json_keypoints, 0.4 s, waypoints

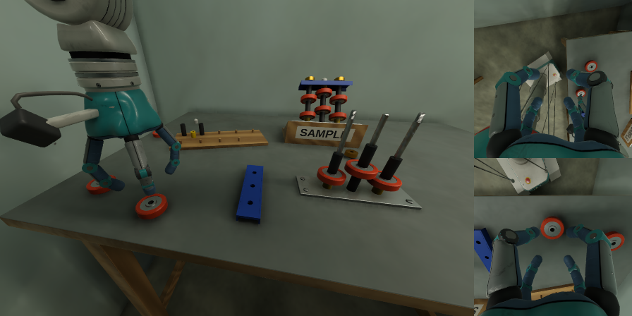R 398 64 67, 0 0 -100, 94 33 0, 58, tips 0 -36 123, 35 0 123, 0 35 123, -35 0 123. L 371 289 218, -1 0 -100, 97 22 -1, 58, tips 0 35 123, 35 0 123, 0 -36 123, -35 0 124. Base. Head -15 30. Camera 164 -23 215, 84 -23 -50, -26 -97 0
{"right": {"points": [398.2, 63.9, 186.6, 361.5, 51.0, 66.6, 434.9, 77.0, 66.6], "thumb": [0.0, -35.8, 122.8], "index": [35.4, 0.0, 122.8], "middle": [0.0, 35.5, 122.7], "ring": [-35.5, 0.0, 122.8]}, "left": {"points": [372.0, 288.5, 337.5, 408.9, 297.6, 217.3, 333.3, 280.4, 217.8], "thumb": [0.0, 35.4, 123.1], "index": [35.5, 0.0, 123.2], "middle": [0.0, -35.5, 123.1], "ring": [-35.4, 0.0, 123.5]}, "base": [0.0, 0.0, 0.000], "head": [-0.263, 0.521]}

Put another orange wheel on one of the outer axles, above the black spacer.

{"right": {"points": [389.4, 67.3, 137.7, 356.9, 55.1, 17.8, 422.0, 78.4, 17.7], "thumb": [0.0, -31.8, 122.7], "index": [31.4, 0.0, 122.8], "middle": [0.0, 31.5, 122.7], "ring": [-31.5, 0.0, 122.7]}, "left": {"points": [372.1, 288.6, 337.5, 409.2, 297.3, 217.3, 333.0, 280.5, 217.8], "thumb": [0.0, 35.5, 123.0], "index": [35.3, 0.0, 123.1], "middle": [0.0, -36.1, 123.0], "ring": [-35.5, 0.0, 123.5]}, "base": [-0.2, 0.0, 0.000]}
